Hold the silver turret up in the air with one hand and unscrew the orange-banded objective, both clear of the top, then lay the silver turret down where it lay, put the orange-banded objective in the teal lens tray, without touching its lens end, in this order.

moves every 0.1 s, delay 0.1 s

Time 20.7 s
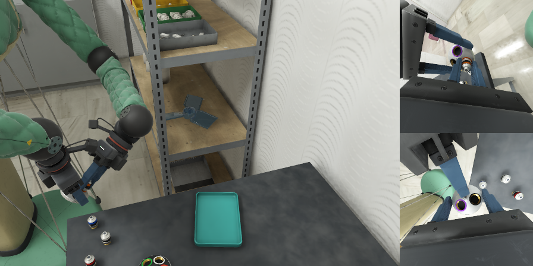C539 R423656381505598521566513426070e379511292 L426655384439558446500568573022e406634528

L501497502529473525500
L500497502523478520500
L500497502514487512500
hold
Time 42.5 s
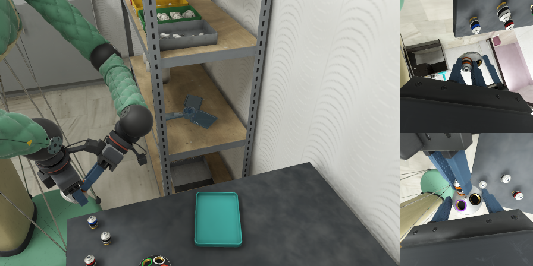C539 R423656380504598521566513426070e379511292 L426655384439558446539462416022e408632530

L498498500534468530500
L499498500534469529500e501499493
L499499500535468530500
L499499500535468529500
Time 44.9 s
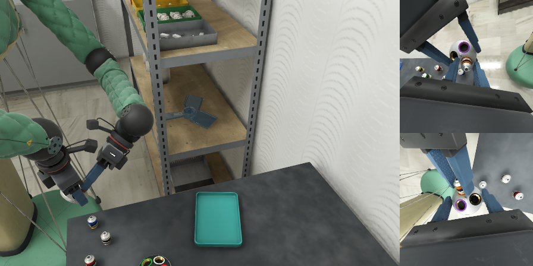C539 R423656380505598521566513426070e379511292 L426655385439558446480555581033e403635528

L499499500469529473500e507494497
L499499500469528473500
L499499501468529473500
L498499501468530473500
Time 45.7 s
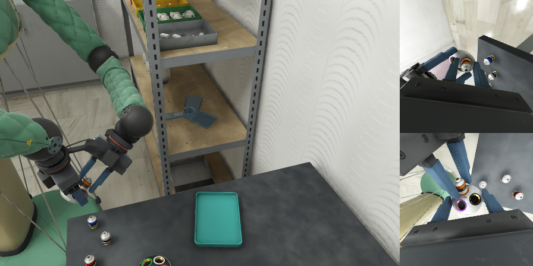C539 R423656380505598521566513426070e379511292 L426655384438557446576561478033e406633529

L499499501487510490500
L499499501491502497500
L499498501492496502500
L499497501490493505500
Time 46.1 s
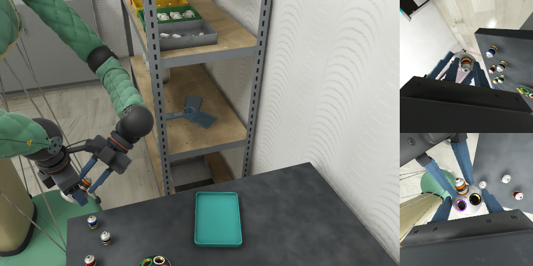C539 R423656380505598521566513426070e379511292 L426655384439554442579551465033e405635530

L500496501488492506500
L500497501487492506500e477517504
L500498501487491506500
L500498501487491506500
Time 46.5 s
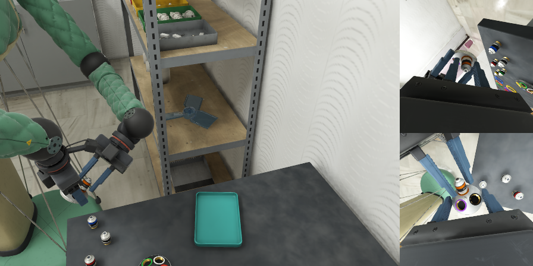C539 R423656380505598521566513426070e379511292 L427654385444535425579551465033e392644534

L499497501487491506500
L500497501487492506500
L500497501488492506500
L500497501489493505500
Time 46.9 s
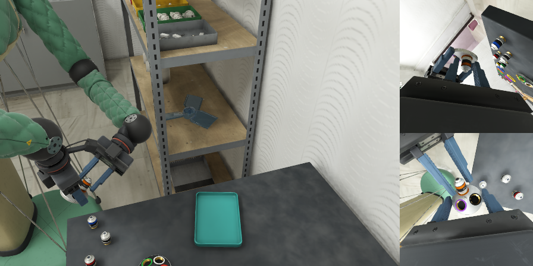C539 R423656380505598521566513426070e379511292 L427654385451516414579551465033e379651534

L500497501491495504500
L500498500494496502500
L499498500497497501500
hold
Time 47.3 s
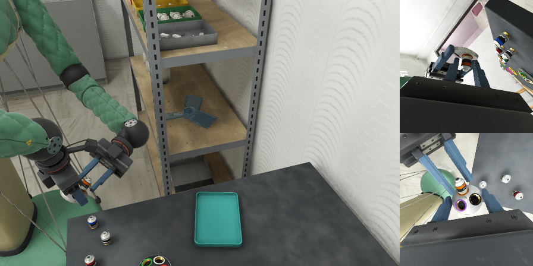C539 R423656380505598521566513426070e379511292 L427653385456506410579551465033e372654533

hold
L499499501499500500483
hold
hold
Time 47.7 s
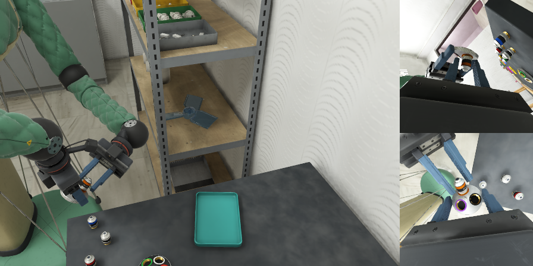C539 R423656380505598521566513426070e380511292 L427653385457505410579551465033e371655533

hold
hold
L499498501501499501500
L499498501502499502500
L499498501503497503490
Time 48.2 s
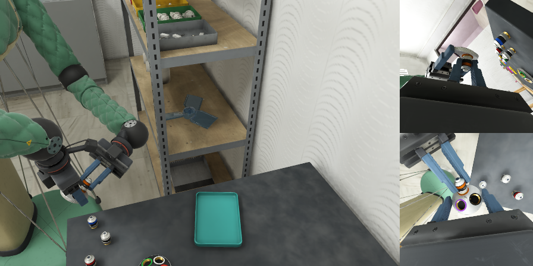C539 R423656380505598521566513426070e380511292 L427653385457505410579551466022e371655533

L499498501505495504500
L499498501507493506500
L499498501509492507500
L499499501509491508500
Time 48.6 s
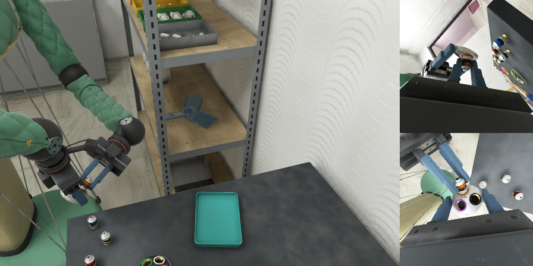C539 R423656380505598521566513426070e380511292 L428653385463509408577559475022e370655535

L499499501509491508500
L499499500510491508500
L499498501510491509500
L499499501509491509500
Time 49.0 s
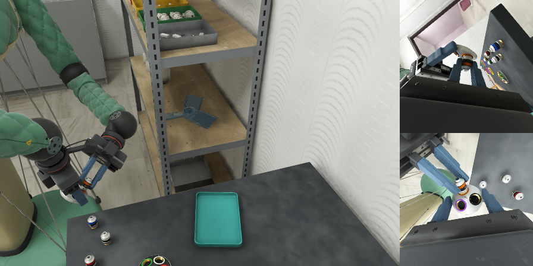C539 R423656380504598521566513426070e380511292 L428653385475521405570571497022e369655541

L499499501509491508500
L499498501509491508500
L499498500510491508500
L499499500509491508500
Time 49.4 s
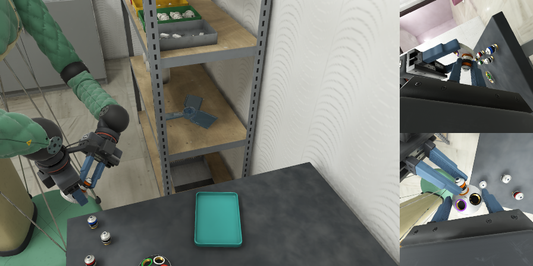C539 R423656380504598521566513426070e380511292 L428654385483530406561578514022e369656542

L499499501509491508500
L499498501509491509500
L499498501510491509500
L500498501510491508500
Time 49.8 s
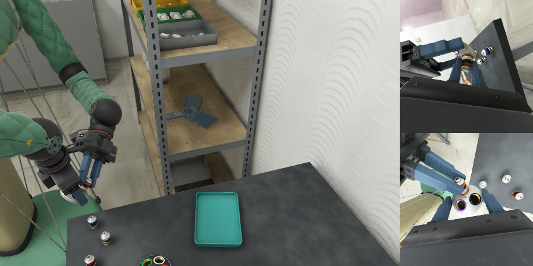C539 R423656380505598521566513426070e380511292 L428654385491541409547582533022e367656540

L500497502510491508500
L500497502508492507500
L500497502507493506500
L500498501505495504500
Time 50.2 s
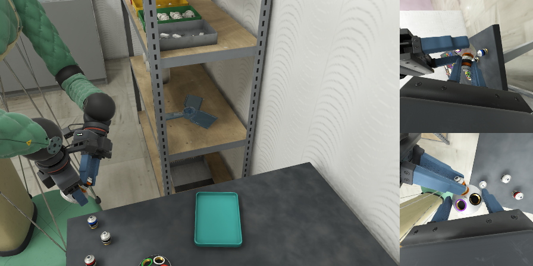C539 R423656380505598521566513426070e380511292 L428653385497553415532581549022e366657536

L499499501504497503500
hold
hold
L502495504
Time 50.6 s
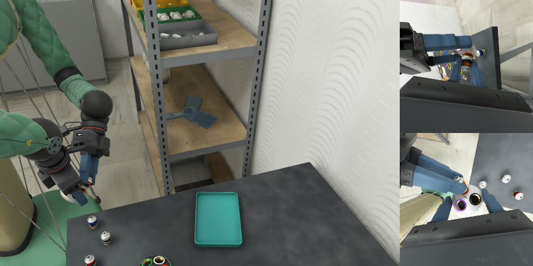C539 R423656380505598521566513426070e379511292 L428653385499558418525579555022e365657534

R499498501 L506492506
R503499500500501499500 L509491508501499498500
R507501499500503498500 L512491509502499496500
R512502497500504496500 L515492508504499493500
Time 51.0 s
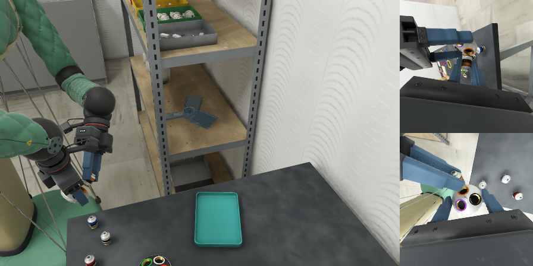C539 R424656380506598521565512425070e379512292 L432651388500558419526578556022e368656535

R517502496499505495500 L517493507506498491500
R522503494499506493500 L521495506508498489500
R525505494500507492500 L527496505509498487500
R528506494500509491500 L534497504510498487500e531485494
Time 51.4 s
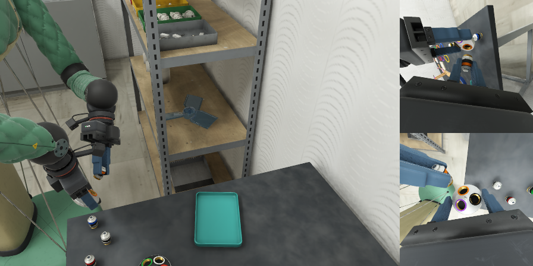C539 R431658378513597520561508421070e378516291 L439649390509564424534570563022e373654536

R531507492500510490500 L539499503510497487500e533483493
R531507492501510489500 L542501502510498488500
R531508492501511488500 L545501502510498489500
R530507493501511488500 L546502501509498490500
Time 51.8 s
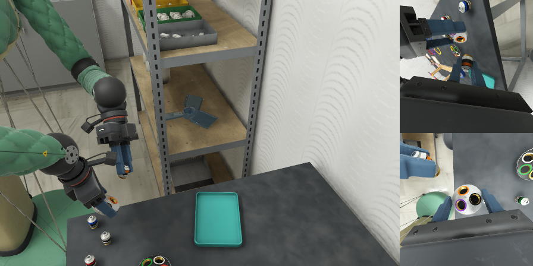C539 R447662375532593518548501412070e376526290 L458650392525573436544550575022e389645533

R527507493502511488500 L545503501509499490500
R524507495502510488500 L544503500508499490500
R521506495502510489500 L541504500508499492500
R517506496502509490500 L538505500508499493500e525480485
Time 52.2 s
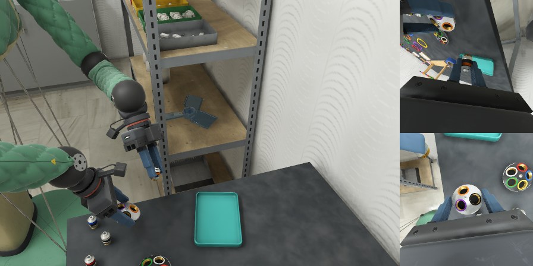C539 R458666372547587515535497406070e375533290 L476652392535576446548535580022e398640530

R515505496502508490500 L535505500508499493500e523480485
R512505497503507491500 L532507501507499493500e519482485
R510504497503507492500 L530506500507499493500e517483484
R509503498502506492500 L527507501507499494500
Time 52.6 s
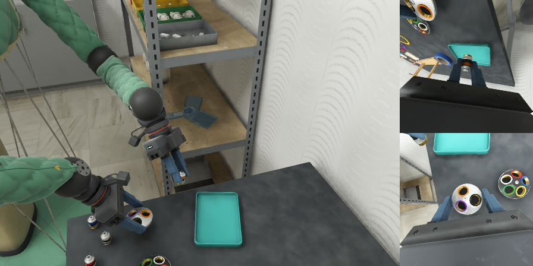C539 R466670370562578512522497402070e374543290 L494656392544578456550519585022e409631525

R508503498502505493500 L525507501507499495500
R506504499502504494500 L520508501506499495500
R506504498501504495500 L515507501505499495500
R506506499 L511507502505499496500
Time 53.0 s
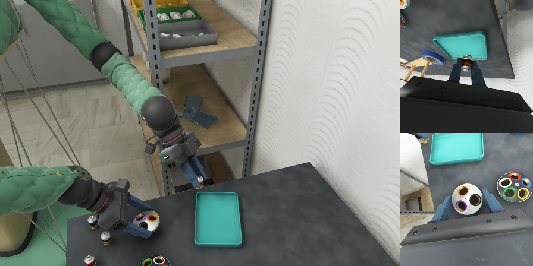C539 R469672370569572510515499401070e373548290 L503659392550579464550508586022e412627521

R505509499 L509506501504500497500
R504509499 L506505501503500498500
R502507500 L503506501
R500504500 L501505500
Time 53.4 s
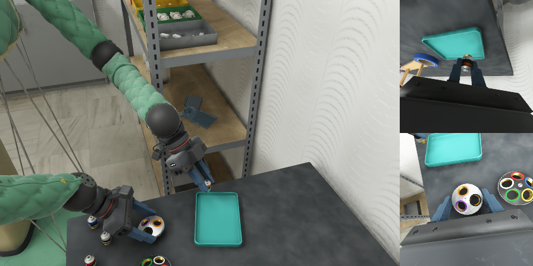C539 R472676369571570508513499401070e372554291 L508663392554578469549501587022e414625519

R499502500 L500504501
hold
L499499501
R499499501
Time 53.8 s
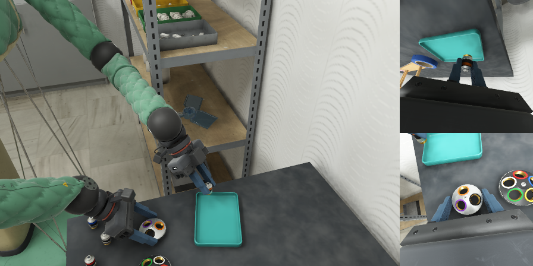C539 R472678369571570508513499401070e371556292 L509665392554579469549500587022e413625518

hold
hold
hold
R499499501500500500519
hold
